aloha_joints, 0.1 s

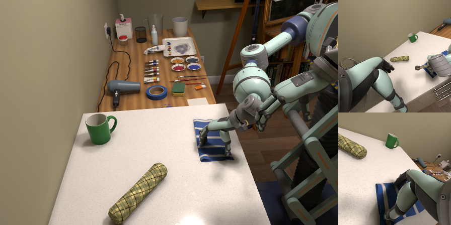R joints 75 -22 -87 58 -145 100 -63, 551 201 19, 10 11 -99, 78 -62 1, 81, tips 14 -1 124, 21 94 125, 4 95 125, -13 95 122. L joints 9 101 19 123 93 -77 37, 431 388 283, 0 0 -100, -100 0 0, 96, tips 15 12 123, 21 -106 124, 4 -106 125, -13 -107 122. Torso joints 419. Camera 714 911 717, -1 -80 -60, -100 6 -5
[0.161, 1.762, 0.336, 2.153, 1.618, -1.336, 0.650, 1.00, 0.015, 0.012, 0.123, 0.021, -0.106, 0.124, 0.004, -0.106, 0.125, -0.013, -0.107, 0.122, 1.310, -0.382, -1.511, 1.012, -2.526, 1.753, -1.099, 0.84, 0.014, -0.001, 0.124, 0.021, 0.094, 0.125, 0.004, 0.095, 0.125, -0.013, 0.095, 0.122, 0.419]

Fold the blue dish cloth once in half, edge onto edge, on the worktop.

[0.162, 1.761, 0.335, 2.155, 1.616, -1.337, 0.652, 1.00, 0.015, 0.012, 0.123, 0.021, -0.106, 0.124, 0.004, -0.106, 0.125, -0.013, -0.107, 0.122, 1.369, -0.339, -1.513, 1.060, -2.427, 1.736, -1.112, 0.84, 0.015, -0.001, 0.124, 0.021, 0.095, 0.125, 0.004, 0.094, 0.126, -0.013, 0.095, 0.122, 0.419]
